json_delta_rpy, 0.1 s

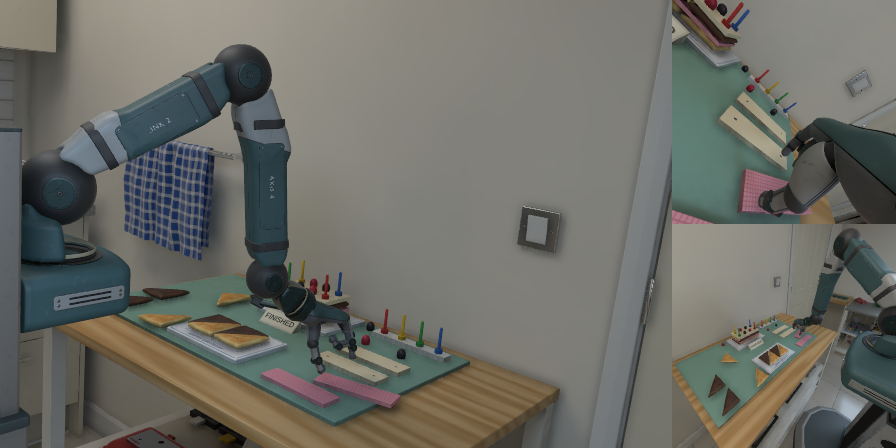R 533 -200 56, 19 -21 -96, 94 -24 24, 38, tips 15 10 124, 15 83 126, 6 44 74. Base. Camera -469 -996 572, 76 63 -19, 65 -75 10

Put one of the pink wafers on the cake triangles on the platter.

{"arm": {"position": {"x": -0.1, "y": -10.1, "z": -1.7}, "rotation": {"roll": -3.8, "pitch": 3.0, "yaw": 3.4}}}
